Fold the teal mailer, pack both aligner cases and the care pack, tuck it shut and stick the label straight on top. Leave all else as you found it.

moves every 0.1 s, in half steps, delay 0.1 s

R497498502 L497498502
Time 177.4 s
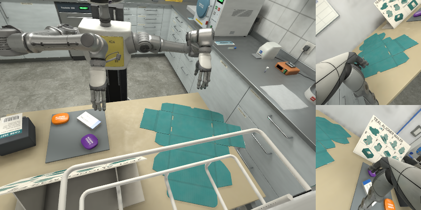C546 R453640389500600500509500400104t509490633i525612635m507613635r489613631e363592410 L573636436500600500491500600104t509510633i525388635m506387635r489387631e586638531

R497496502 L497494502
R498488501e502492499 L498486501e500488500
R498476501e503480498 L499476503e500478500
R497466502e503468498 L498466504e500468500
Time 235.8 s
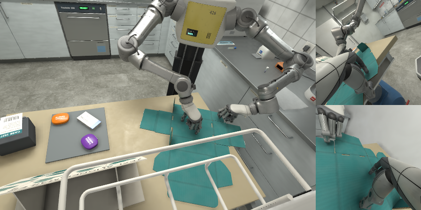C546 R562668378500600499560499420057t510500634i516598636m507547580r489543571e474607448 L614672397471596498595528483016t516472622i517427624m507453580r489456571e709602449

Rt500514500i501491500m500500496r500500497
Rt501518500i502488500m500500497r500500497
Rt501518500m500500497r500500497
Rt500515501i501490501m500500497r500500497
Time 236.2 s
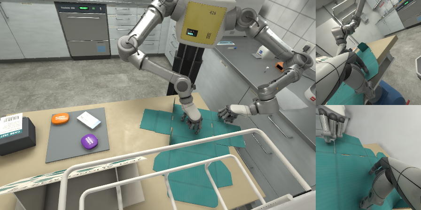C546 R562668378500600499560499420057t510500633i516598636m507547575r489543567e474607448 L614672396471596498595528483016t516472622i517427624m507453580r489456571e708602449

Rt501510501i501495501m500500497r500501497 L497500499
Rt501508501i501497501m500500497r500501497 L491500501
Rt500506501i501498501 L487500501
Rt500505501i501499500m500501500r500501500 L487500501
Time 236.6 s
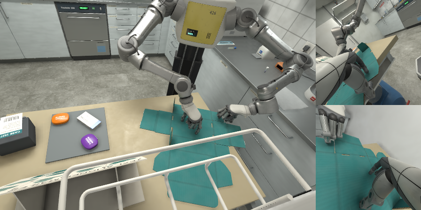C546 R562668378500600499560499420057t510500633i516598636m507547572r489544563e474607448 L613672397471596497595528483016t516472622i517427624m507453580r489456571e708602449

Ri501500500m500500502r500500502 L488500500
Rt500504501i501501500m500500503r500500503 L489500502
Rm500499504r500499503 L489498502
Rr500500503 L489492502
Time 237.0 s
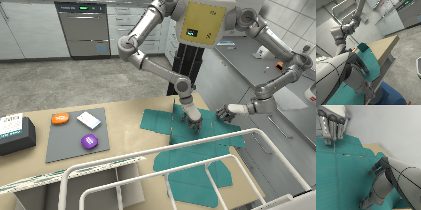C546 R562668378500600499560499420057t510499634i516598635m507547574r489544565e474607448 L611672397472596497595528483017t516473622i517427624m507453580r489456571e707603448

Ri501502500m500500503r500500503 L488486500501500497500e498486489
Rt501503500 L488484500500500496500
Rm500500502 L487480501498500492500t501496500
L487476501497498488500t501494500
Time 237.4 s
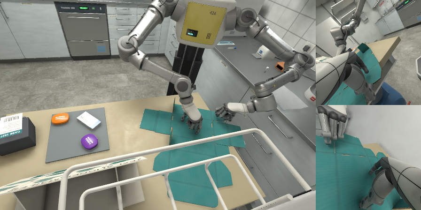C546 R562668378500600499560499420057t510499634i516598635m507547577r489544569e474607448 L610669397474596497595525484021t515477622i517427624m507453580r489456571e707601446

Rr500499501 L482470501499498487500t501492500
L478466502498500485500
L473464502498500489500t502490499
L465464504499500494500t502490498
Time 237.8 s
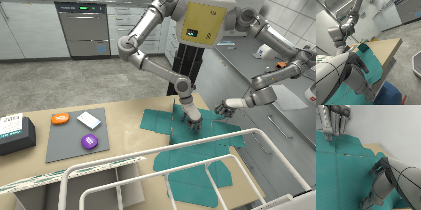C546 R562668378500600499560499420057t510499633i516598635m507547578r489543570e474607448 L607663397484599495598515484020t515476623i517427624m507453580r489456571e707595443

Rm500500501 L458468504t502490498
L450474507t502490498
L444482508
L441490510e470508474
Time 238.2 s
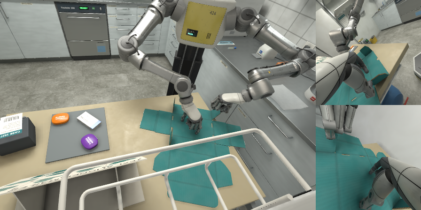C546 R562668378500600499560499420057t510500633i516598635m507547579r489543570e474607448 L599656399485599495598514484012t517468621i517427624m507453580r489456571e704593439

L444500508t500499500
L452514506
L456528505t500502501
L455536506t500503501
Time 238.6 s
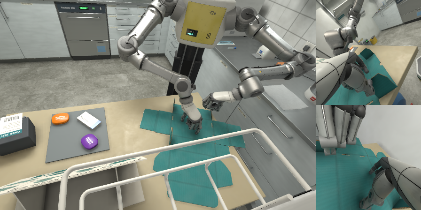C546 R562668378500600499560499420057t510500633i516599635m507547579r489543570e474607448 L588657400485599495598514484010t517466621i517427624m507453580r489456571e697596434

L456544505t499504501
L461550505
L472542503t499503500
L487522501t500503500
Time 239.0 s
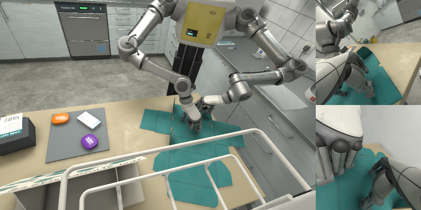C546 R562668378500600499560499420057t510500633i516599635m507547579r489543570e474607448 L580666402485599496598514484014t516470622i517427624m507453580r489456571e690604432

L497506499
hold
hold
hold
L519474496
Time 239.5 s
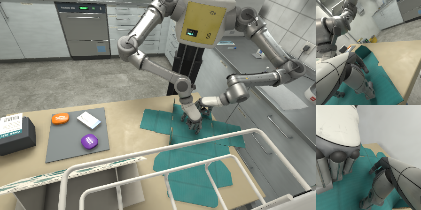C546 R562668378500600499560499420057t510500633i516599635m507547579r489543570e474607448 L579668402485599495598514484016t516472622i517427624m507453580r489456571e689606432

L538450493
L553448491
L559468493t500499501i500502500
L555490502496498493500t500499500i500501499
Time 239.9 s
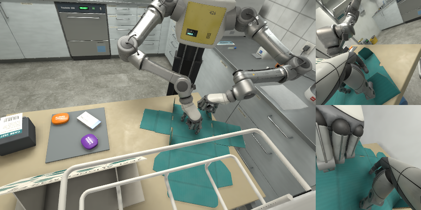C546 R562668378500600499560499420057t510500633i516599635m507547579r489543570e474607448 L586660401485599494598514484017t516473622i517427624m507453580r489456571e695599434

L545504513489498486500t500494499i501506498m500500499r500500499
L540510520485498483500t500498500i500502500m500500501r500500501
L533508520484498484500t500497500i500502500m500500501r499500500
L522506513489498490500t500492498i501507498m500500498r500500498
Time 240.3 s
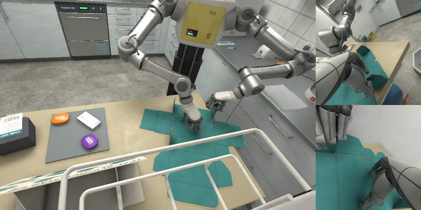C546 R562668378500600499560499420057t510500633i516598635m507547579r489543570e474607448 L596660402493599488599506485011t516469622i518430623m507453580r489456571e702595438

Lt500499500i500500501m500499500r500500499
Lt500501500i500498501r500500501
Lt500501501i500499501m500500502
Lt500496501i500505500r500500501
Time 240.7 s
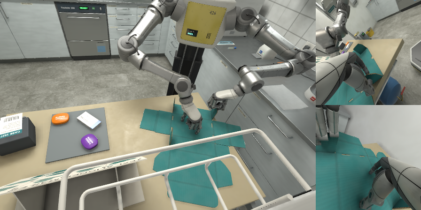C546 R562668378500600499560499420057t510500633i516599635m507547579r489543570e474607448 L599660404497598483599501485009t517467622i518431624m507453580r489457570e704595440

Li500505500
Lt501495500i501505500
Lt501494500i501505500
Lt501494500i501505500
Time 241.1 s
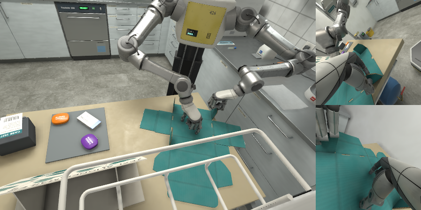C546 R562668378500600499560499420057t510500633i516599635m507547579r489543570e474607448 L599660404497599483599501485003t517463623i519435624m507453580r489457572e704595440

Lt501495500i500505500
Lt501495500i500505500
Li500505500
Lt501495498i501505497m500500499r500500499
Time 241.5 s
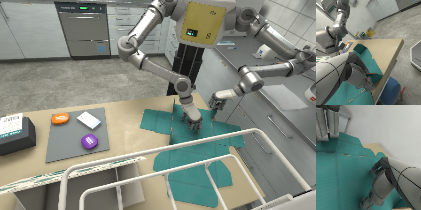C546 R562668378500600499560499420057t510500633i516599635m507547579r489543570e474607448 L599660404497599483599501485000t518457623i519441625m507453580r489457572e704595440

Lt502485492i503514490m500500497r500500497
Lt503475486i505522483m500500496
Lt503473485i505524483r500500497
L499498498502500499500t503474486m500500497r500500497
L496494493511500498500t503474486m500500497r500500497
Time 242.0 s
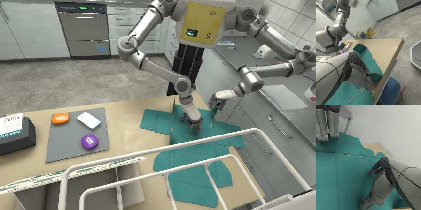C546 R562668378500600499559499420057t510500633i516598635m507547579r489543570e474607448 L599660404497599483599501485000t519455622i520442623m507453577r489456568e704595440

L491490485521500497500t503474485m500500497r500500497
L491490477529500494500t503474485m500500497r500499497e466474460
L492490472532500495500t503474485m500500497r500499497
L494492466530500496500t503474485m500500497r500499497
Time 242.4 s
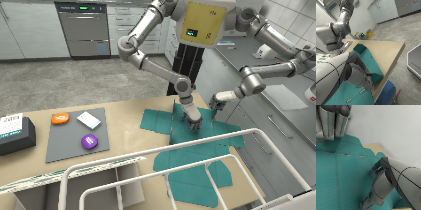C546 R562668378500600499560499420057t510500633i516598635m507547579r489543570e474607448 L599659402499600496599500486000t519455622i520442623m507453573r489456565e700592435

L492494463526500496500t503474485m500500497r500499497
L491498459520500498500t503474486m500499497
L492504456512500497500t503474486r500499499
L494510455t503474486r500499499
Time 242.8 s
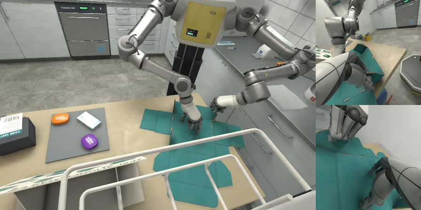C546 R562668378500600499560499420057t510500633i516599635m507547579r489543570e474607448 L598657397502599515599501486000t519455622i520442623m507453569r489455561e693591429

L494516455t503474486m500499499
L495522456500500500500t503474485
L495526461t503474485
L496530465t503473485
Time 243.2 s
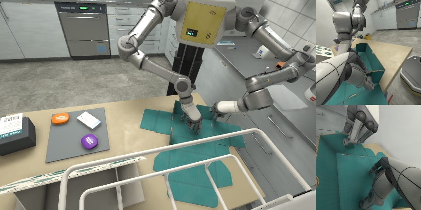C546 R562668379500600499560499420057t510500633i516599635m507547579r489543570e474607448 L596658389502598517599500486000t519456622i520442623m507451568r489454560e687592425

L498532469t503473486
L498530478t503473486
L500526484t502480490i504518489
L501520490t500493497i501507497
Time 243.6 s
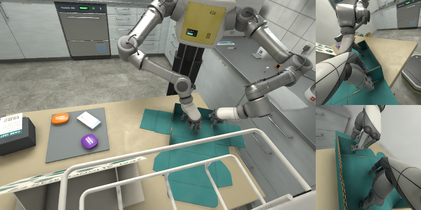C546 R562668378500600499560499420057t510500633i516599635m507547579r489543570e474607448 L595662382502598518599500486000t519456622i520442623m507451568r489454560e682595423

Lt500501500i500500501
Li500499500
Lt500501500i500499500
Lt500501500i500499499
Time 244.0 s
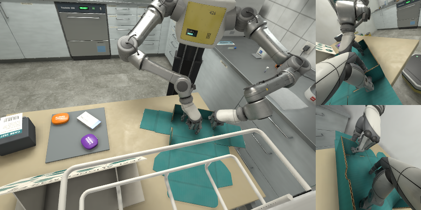C546 R562668378500600499560499420057t510500633i516599635m507547579r489543570e474607448 L595664381502598517599500486000t518458622i519441624m507451568r489454560e681596423

Lt500502500i500497500
Lt499507500i499492500m500500502r500501503
Lt498512500i498490501m500502509r500502506
Lt498512500i498489500r500502508
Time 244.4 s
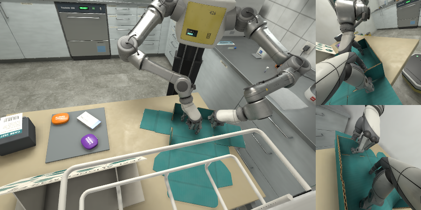C546 R562668378500600499559499420057t510500633i516599635m507547579r489543570e474607448 L595664381502599517599500486000t518460622i519438623m507451567r489454561e681596423

L500504500i499493500m500502510r500502507
Lm500500506r500501505
Lt500501500
Lr500500502
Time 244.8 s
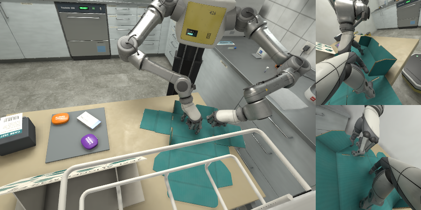C546 R562668378500600499559499420057t510500633i516599635m507547579r489543570e474607448 L595664381502598517599500486015t516472622i518427623m507454579r489457570e681596423

hold
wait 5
L508492481496500505500e502492499
L517482459491500508500
L526478435486500511500
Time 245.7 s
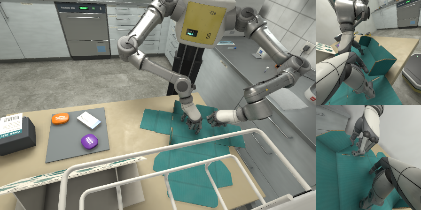C546 R562668378500600499559499420057t510500633i516599635m507547579r489543570e474607448 L596664380501599516599501486016t516472622i517427623m507453580r489457571e681596423

L530486421484500512500
L534500412482500513500
L533512410482500513500
L529520420484498512500
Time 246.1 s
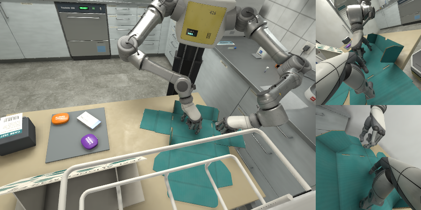C546 R562668378500600499560499420057t510500633i516599635m507547579r489543570e474607448 L602661364492600505599508485016t516472622i517427623m507453580r489457571e680596423

L524524434486498511500
L515530456490500506500
L508534474
L500532488e478508495
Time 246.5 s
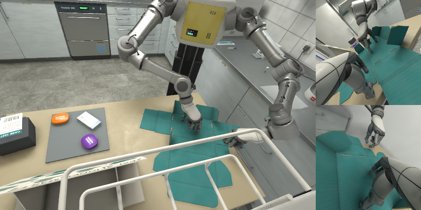C546 R562668378500600499559499420057t510500633i516599635m507547579r489543570e474607448 L607665350485599496598515485016t516472622i517427623m507453580r489457571e674601421

L498526497
L499518498
L500514500
L500510500
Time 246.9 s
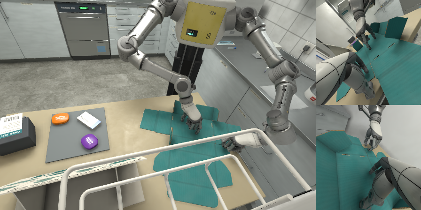C546 R562668378500600499559499420057t510500633i516599635m507547579r489543570e474607448 L607671349485599496598514484016t516472622i517427623m507453580r489457571e671603421

hold
hold
L491504501
L485504502t500501501
L480504502
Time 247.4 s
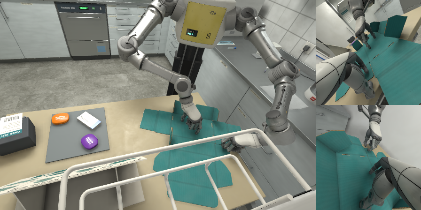C546 R562668378500600499560499420057t510500633i516599635m507547579r489543570e474607448 L607671349485599495598514484016t516472622i517427623m507453580r489457571e671603421

L480504502
L480504502
L480504502
L485504502
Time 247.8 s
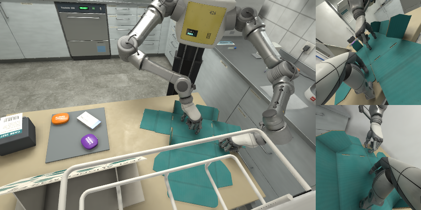C546 R562668378500600499560499420057t510500633i516599635m507547579r489543570e474607448 L604671349485599495598514485017t516473622i517427623m507453580r489457571e670603420

L489504502t500497501
L493498500t501495501
L496490500t501494501
L493480500t501493500
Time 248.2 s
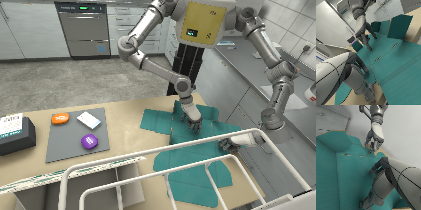C546 R562668378500600499560499420057t510500633i515599635m507547579r489543570e474607448 L603671350486599495598513485021t515477623i517427623m507453580r489457571e670603420

L488470500t501492499
L482462501
L476460503t502491498e500478493
L467460503t502490497e495480491
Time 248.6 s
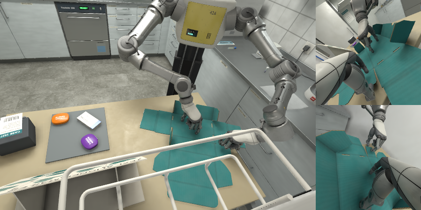C546 R562668378500600499560499420057t510500633i515598635m507547579r489543570e474607448 L602665350485599495598514485021t515477624i517427623m507453580r489457571e672601420

L459464506t502489497e489482490
L450470507t502488497
L442478509
L436490510t502490498
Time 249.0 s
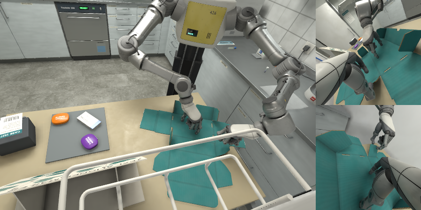C546 R562668378500600499560499420057t510500633i515598635m507547579r489543570e474607448 L596657350486599495598513485018t516474622i517427623m507453580r489457571e671596418

L440496508t501495499
L449508508t500499500
L455522506t500501501
L456534505t500502501
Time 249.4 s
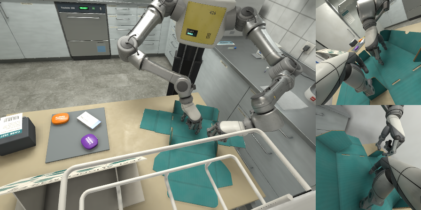C546 R562668378500600499559499420057t510500633i516599635m507547579r489543570e474607448 L583656352485599495598514484009t517465620i517427623m507453580r489457571e666597416

L455540506t499503501e464516494
L457548507t499504501
L467550503t499504501
L480534502t499504501
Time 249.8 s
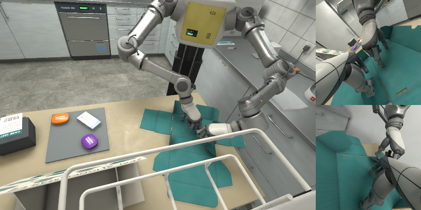C546 R562668378500600499559499420057t510500633i516599635m507547579r489543570e474607448 L575664354485599496598514485012t517468621i517427623m507453580r489457571e659601415

Lt499503501
Lt499503501
hold
L504498500
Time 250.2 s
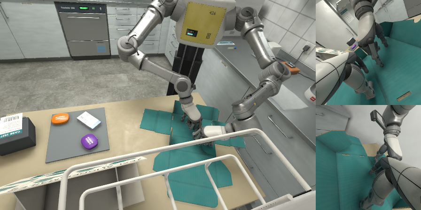C546 R562668378500600499559499420057t510500633i516599635m507547579r489543570e474607448 L572668354485599495598514484016t516472622i517427623m507453580r489457571e656603416

L517476497
L535452493
L553452491
L561468489t500498500i500501501
